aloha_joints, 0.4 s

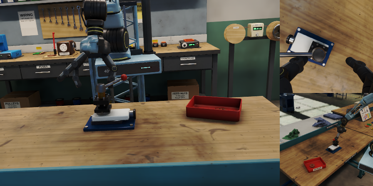R joints 20 8 10 134 -12 20 78, 569 -108 169, 31 -11 -94, 18 -97 17, 95, tips 0 -58 177, 30 125 157, 0 60 178, -30 125 157. Torso joints 492. Base. Camera 1552 -53 410, -95 11 -29, 13 99 -6
[0.353, 0.131, 0.181, 2.331, -0.213, 0.358, 1.368, 0.62, 0.000, -0.058, 0.177, 0.030, 0.125, 0.157, 0.000, 0.060, 0.178, -0.030, 0.125, 0.157, 0.492, 0.000, 0.000, 0.000]

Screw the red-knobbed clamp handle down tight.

[0.424, 0.260, 0.225, 2.147, -0.234, 0.417, 1.264, 0.65, 0.000, -0.062, 0.176, 0.030, 0.125, 0.157, 0.000, 0.060, 0.178, -0.030, 0.124, 0.157, 0.491, 0.000, 0.000, 0.000]
